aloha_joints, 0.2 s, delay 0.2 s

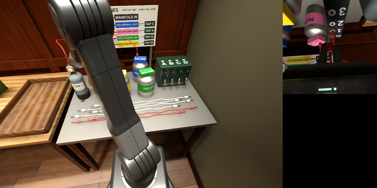R joints -36 31 89 -50 29 69, 640 270 296, 71 6 -70, -9 100 -1, 15. Torso joints 403. Base. Head -2 45. Camera -87 -2 697, 71 -3 -71, -4 -100 0
[-0.633, 0.535, 1.546, -0.880, 0.510, 1.211, 0.13, 0.403, 0.000, 0.000, 0.000, -0.043, 0.786]

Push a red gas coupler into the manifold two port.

[-0.630, 0.592, 1.567, -1.032, 0.449, 1.371, 0.00, 0.403, 0.000, 0.000, 0.000, -0.043, 0.786]
